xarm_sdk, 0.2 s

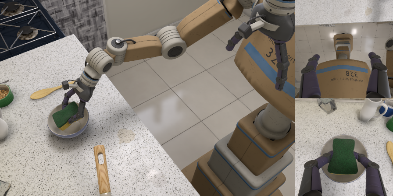R 651 -410 1004, 64 -1 -76, -2 -100 0, 42, tips 0 -31 146, 0 27 146. L 283 -27 1367, 0 0 -100, 0 -100 0, 126, tips 0 75 146, 0 -74 147. Camera 733 207 1805, -35 -51 -79, -83 56 1
right.set_servo_cartesian([650.7, -410.2, 1004.3, -179.8, -40.1, -1.5])
right.set_gripper_position(280)
right.move_thumb(0.0, -31.4, 146.0)
right.move_index(0.0, 26.8, 146.4)
left.set_servo_cartesian([282.8, -26.8, 1366.8, -179.9, 0.1, 0.0])
left.set_gripper_position(850)
left.move_thumb(0.0, 74.6, 146.0)
left.move_index(0.0, -74.1, 146.5)

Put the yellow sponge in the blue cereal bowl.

right.set_servo_cartesian([650.4, -411.2, 979.5, -179.9, -40.3, -1.4])
right.set_gripper_position(179)
right.move_thumb(0.0, -27.2, 144.6)
right.move_index(0.0, 19.0, 144.8)
left.set_servo_cartesian([282.7, -26.7, 1366.9, -179.9, 0.1, 0.0])
